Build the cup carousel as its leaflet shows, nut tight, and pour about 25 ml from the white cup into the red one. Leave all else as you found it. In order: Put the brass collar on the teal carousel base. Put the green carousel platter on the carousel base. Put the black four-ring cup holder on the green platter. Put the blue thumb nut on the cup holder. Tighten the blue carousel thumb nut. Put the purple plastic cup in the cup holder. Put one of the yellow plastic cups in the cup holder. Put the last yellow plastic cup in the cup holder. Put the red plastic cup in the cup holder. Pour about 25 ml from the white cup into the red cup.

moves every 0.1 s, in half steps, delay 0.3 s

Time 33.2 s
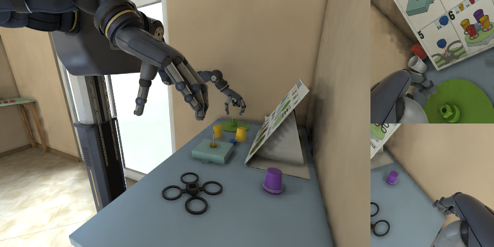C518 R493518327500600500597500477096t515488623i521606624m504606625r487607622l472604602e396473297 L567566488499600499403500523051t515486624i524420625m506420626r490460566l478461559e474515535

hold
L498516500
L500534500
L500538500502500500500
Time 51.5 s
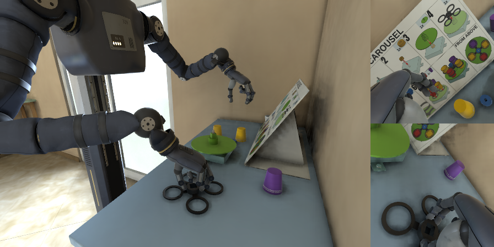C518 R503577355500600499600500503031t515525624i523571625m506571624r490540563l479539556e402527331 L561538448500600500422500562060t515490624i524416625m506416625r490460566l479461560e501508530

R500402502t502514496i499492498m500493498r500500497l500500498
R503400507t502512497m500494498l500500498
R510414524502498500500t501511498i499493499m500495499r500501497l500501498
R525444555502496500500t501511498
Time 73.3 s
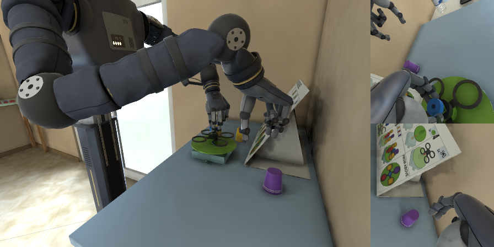C518 R542538344500600500593499537060t515510624i524584625m506584625r490540566l479539559e444512325 L526556410500600501497499600023t515472624i523434625m506434624r490459558l479460553e531488511

L498500500500578502500t500487496r499499499l500499499
L498500500500586502500t500488497
L498500500500594500500i499505498r499498499
L498500500500598500500t500489497m499505498
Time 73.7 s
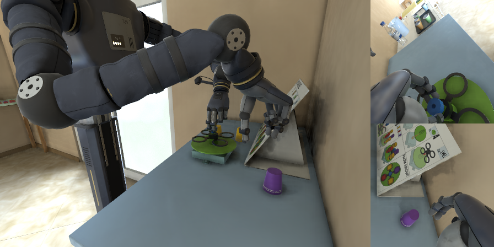C518 R542538345500600500593499537060t515510624i524584625m506584625r490540566l479539559e444512325 L526556410500600500550500586023t516472624i524434625m507434624r490459557l478459551e536484503

L498500500500598500500e516502411
L498500500500598500500i499504499m500505499
L498500500500598500500t501487497i499505499
L498500500500598498500t501486496m500505498e505486412
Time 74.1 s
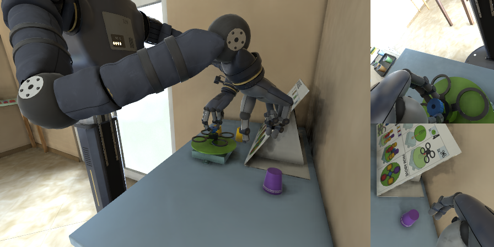C518 R542538345500600500593500537060t515510624i524584625m506584625r490540566l479539559e444512325 L526556410500600500597500524023t515472624i524435624m506434624r490457556l478458550e539487487

L498500500500598498500m500506498e505474416
L498500500502598498500m500505498
L498500502502598498500
L498500502500598498500t500487497e495480446
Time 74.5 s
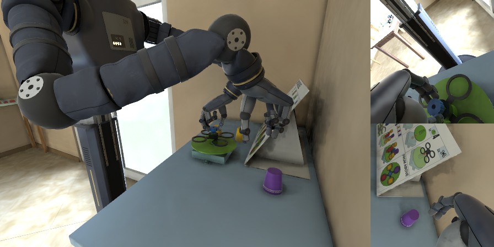C518 R542538345500600500593500537060t515510624i524584625m506584625r490540566l479539559e444512325 L526556410500600499592500460023t515472624i523435625m506434624r490457556l478458550e541484468

L498500502500598498500
L500500502500574500500e498474465
L500500502500534500500
hold
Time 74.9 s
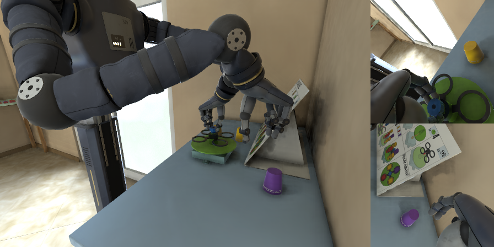C518 R542538344500600500593499537060t515510624i524584625m506584625r490540566l479539559e444512325 L526556410500600500541500409023t516472624i523434625m506434624r490457556l478458550e539480456

Lt499489497i499504499m500504499
Lt499490497m500503499
Lt500495499i500502500m500502500
Lt501500500i501500500m500500499
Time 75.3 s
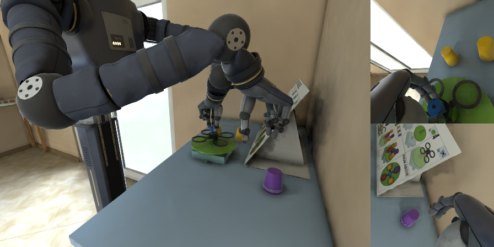C518 R542538344500600500593499537060t515510624i524584625m506584625r490540566l479539559e444512325 L526556410499600500518500402023t516472624i523434625m506434624r490457556l478458550e540478454

Lt500501500i500498500m500499500
Lt500502500i500497500m500497500
Lt500503500i500496500m500496500
Lt500503500i500497500m500496500
hold
Lt500502500i500498500m500498500r500502504l500501503
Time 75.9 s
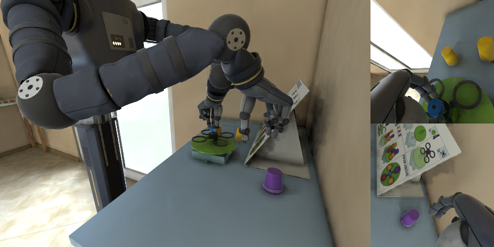C518 R542538345500600500593499537060t515510624i524584625m506584625r490540566l479539559e444512325 L526556410500600500518500402029t516476624i524431625m506431625r490457556l478458550e540478454

Lt499502500r500501503
Li500498500r500502507l501502506
L500500500500474500500m500499500r500500504l501501503
L500500500500434500500r500500504l500500502
